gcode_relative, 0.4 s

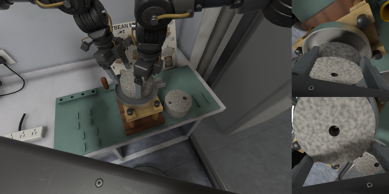R 449 81 1002, 0 5 -100, 97 -25 -1, 108. L 473 185 1003, -8 -32 -94, 98 -21 -1, 78. Base. Head 12 55. Camera 123 14 1382, 56 12 -82, 21 -98 0

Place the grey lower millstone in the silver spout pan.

T1 G91 G1 X-1.1 Y2.5 Z-4.5 A-1.3 B-0.2 C0.0 S97.3
T2 G91 G1 X-1.0 Y2.9 Z-6.6 A-1.3 B-0.3 C0.0 S75.7
